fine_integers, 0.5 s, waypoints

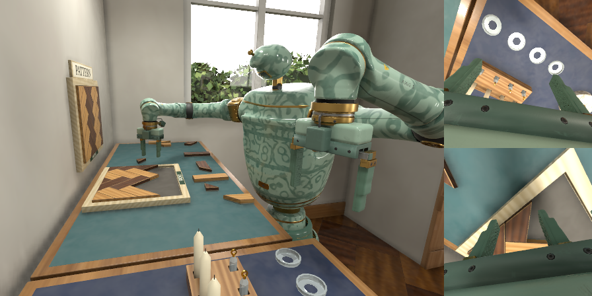R 485 -414 82, 0 -1 -100, -67 75 -1, 63. L 482 456 213, -1 0 -100, 0 100 0, 110. Base. Camera 864 680 378, -57 -79 -23, -82 58 3
48472,-41416,8194,-11200,29344,-142,6345,48219,45586,21330,44,-31296,-51,11000,0,0,0

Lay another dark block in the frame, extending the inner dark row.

36104,-46569,8104,-21699,22707,-141,6345,48201,45574,21350,45,-31301,-60,11000,-10,13,0
